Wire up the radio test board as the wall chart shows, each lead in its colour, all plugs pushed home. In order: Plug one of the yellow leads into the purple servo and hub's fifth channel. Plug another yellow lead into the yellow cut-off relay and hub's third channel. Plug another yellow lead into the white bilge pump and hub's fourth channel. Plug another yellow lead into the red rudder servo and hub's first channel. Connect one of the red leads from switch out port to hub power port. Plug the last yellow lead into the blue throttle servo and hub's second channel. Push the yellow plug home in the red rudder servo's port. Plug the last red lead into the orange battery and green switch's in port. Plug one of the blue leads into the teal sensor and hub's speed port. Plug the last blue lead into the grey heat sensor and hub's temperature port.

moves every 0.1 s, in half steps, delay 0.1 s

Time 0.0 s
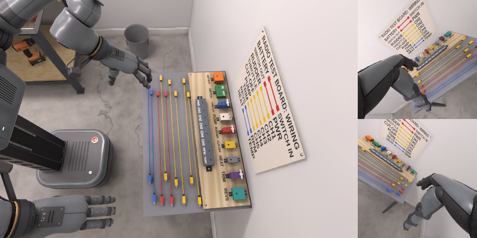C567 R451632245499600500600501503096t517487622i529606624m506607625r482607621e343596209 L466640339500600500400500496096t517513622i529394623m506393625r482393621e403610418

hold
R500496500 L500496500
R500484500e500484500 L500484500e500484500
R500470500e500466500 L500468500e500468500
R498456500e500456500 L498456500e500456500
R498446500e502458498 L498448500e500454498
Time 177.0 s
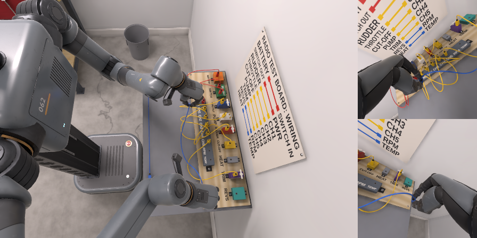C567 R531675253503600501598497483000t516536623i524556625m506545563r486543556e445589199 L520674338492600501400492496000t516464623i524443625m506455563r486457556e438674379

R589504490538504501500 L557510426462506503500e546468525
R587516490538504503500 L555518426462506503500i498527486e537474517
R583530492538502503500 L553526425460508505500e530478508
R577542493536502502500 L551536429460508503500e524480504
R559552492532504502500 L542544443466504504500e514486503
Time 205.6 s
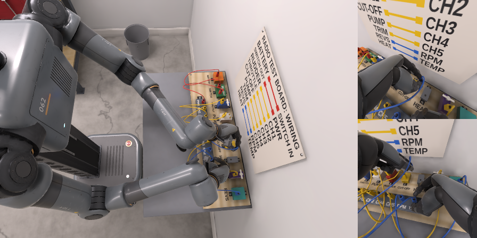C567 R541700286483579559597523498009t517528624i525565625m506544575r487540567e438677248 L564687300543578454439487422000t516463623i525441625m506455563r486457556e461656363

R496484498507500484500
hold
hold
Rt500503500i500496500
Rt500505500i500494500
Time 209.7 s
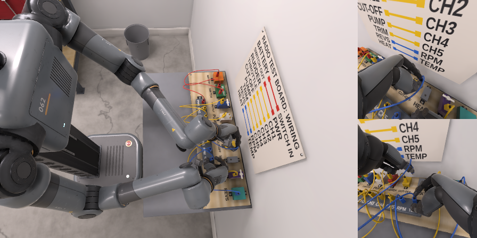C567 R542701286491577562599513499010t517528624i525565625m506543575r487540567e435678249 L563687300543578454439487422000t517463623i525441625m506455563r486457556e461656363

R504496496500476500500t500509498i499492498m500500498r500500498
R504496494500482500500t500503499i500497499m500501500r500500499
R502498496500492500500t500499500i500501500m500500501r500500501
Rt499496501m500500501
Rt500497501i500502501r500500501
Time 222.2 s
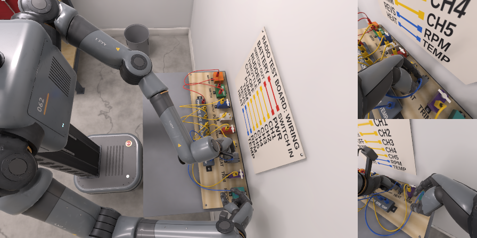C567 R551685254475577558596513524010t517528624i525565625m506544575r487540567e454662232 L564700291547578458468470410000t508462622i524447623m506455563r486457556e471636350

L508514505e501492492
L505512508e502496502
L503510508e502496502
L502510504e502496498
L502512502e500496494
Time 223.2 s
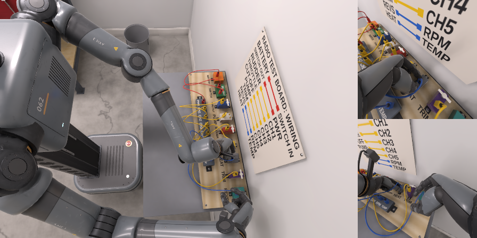C567 R551685254475577558596513524010t517528624i525565625m506544575r487540567e454661232 L564700291547578458468470410000t508462622i524447623m506455563r486457556e472632349

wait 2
L500508500504500498500
L494502498506500496500
L494502496506500496500t510483494i499513494m500501503r500501502
L494502496t507498499i500500499m500502507r500503506
Lt505508501i501491502m500500507r500501507
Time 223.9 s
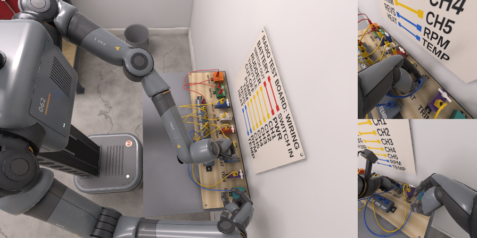C567 R552685254475577558596513524010t517528624i525565625m506544575r487540567e454661232 L564700291548578460468474409000t508462622i524446623m506455564r486457557e473632350

Lt505510501i501490501m500500506r500500507
Lt507510501i501492501m500500505r500500505
Lm500500504
Li500499500
Li500501500
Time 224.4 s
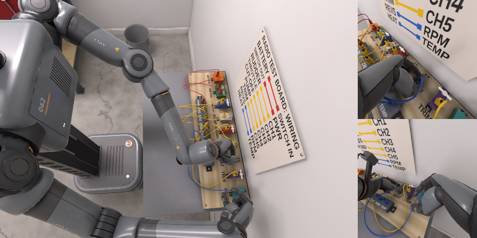C567 R552685254475577558596513524010t517528624i525565625m506544575r487540567e454661232 L563701291548578461468474409012t518473623i525434625m506456575r487459566e472632349

Rt500499500i500501500 L500496500i500501500
R496496500 L498482504t499501501
R492490499 L493464508e522472534
R484488501500502500500 L485446521500504500500t499500500i500499500e532462566
R476488502500504500500 L476432534500510498500t499499500e529464596
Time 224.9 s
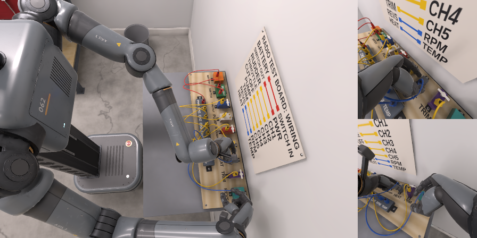C567 R550683253475577558596513523011t517527624i525566625m506544575r487540567e453662231 L562694292548578460467474409013t518474624i525435625m506456575r487459566e477627357

R470488502502508500500 L464430552498516498500e518486621
R468488502504510502500 L456434563498520498500e499512630
R468492502504510502500 L451446575498520496500e479536631
R468494502502510500500 L448454581498520496500e463544624
R466496500502510500500 L448464585498522496500e456528621
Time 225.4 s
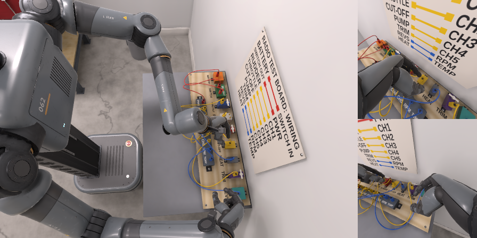C567 R542681254480576562598513515011t517527624i525566625m506544575r487540567e444668230 L550677309543576452451475416012t517473624i525434625m506456575r487459566e475631390

R466494500504510502500 L446472588498522496500e452502619
R466494500504510502500 L444480590498520496500e444488616
R466496502502510500500 L446484588500520496500e436480610
R466498502502510500500 L446490588500522496500e425476605
R466496500504510500500 L444494590498522496500e413470600
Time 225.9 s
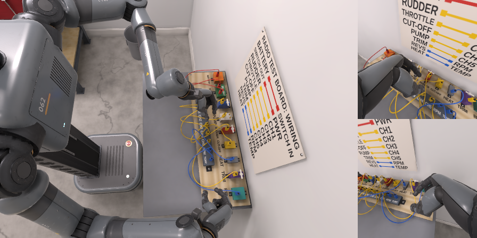C567 R533680254486575565599513506011t517527624i525566625m506544575r487540567e433673231 L535672332537574444435477427012t517473624i525434625m506456575r487459566e459628420

R466496500504510502500 L444496590498522496500e405460592
R464498500502510502500 L444498590498522496500e400452579
R466498500502510500500 L446502590498520496500e395442569
R466498500504510500500 L446504590498520496500
R466500500504508502500 L446508588500520496500
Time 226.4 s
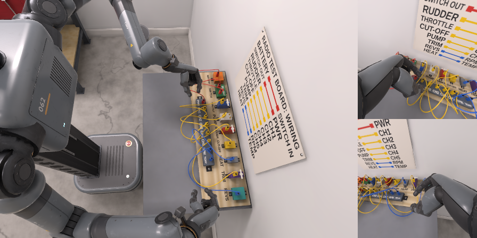C567 R525679254492573568599514496011t517527624i525566625m506544575r487540567e423676233 L520671356528572437422480441012t517473624i525434625m506456575r487459566e431614441

R466502500502508502500 L448512589500520496500
R466502502502510500500 L450516589498520496500
R468502502504510500500 L450520585498522496500
R472502500504510502500 L459522569498522496500
R480502499502510502500 L470524552498520498500
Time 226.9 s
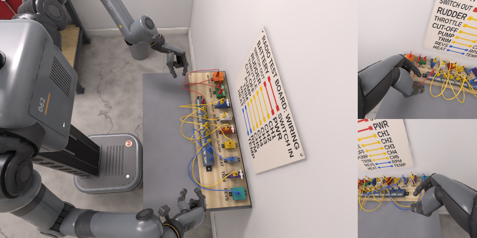C567 R516679254498571570598515488011t517527624i525566625m506544575r487540567e412678236 L506676378519571432411483458012t517473624i525434625m506456575r487459566e409597444

R488504499502508500500 L484522529498518498500
R494504502502506500500 L495516514498514498500
R498504500 L500510504
R500502500 L500504502500502500500
hold
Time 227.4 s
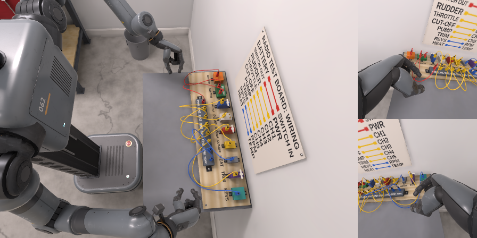C567 R514680254501570571597516483011t517527624i525566625m506544575r487540567e409679238 L504680382513571430407484467012t517473624i525434625m506456575r487459566e407598445

hold
hold
hold
hold
hold
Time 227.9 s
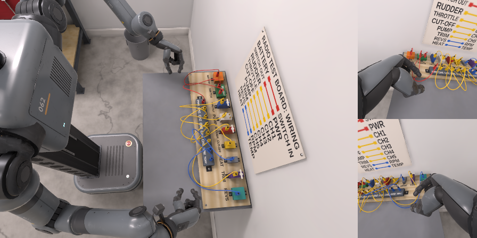C567 R514680254501570571597516483011t517527624i525566625m506544575r487540567e409679238 L504679382513571430407484467012t517473624i525434625m506456575r487459566e407598445

hold
hold
hold
hold
hold
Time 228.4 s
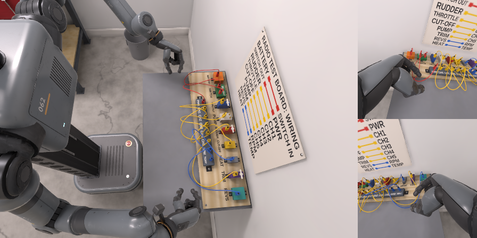C567 R514680254501570571597516483011t517527624i525566625m506544575r487540567e409679238 L504679382513571430407484467012t517473624i525434625m506456575r487459566e407598445

done
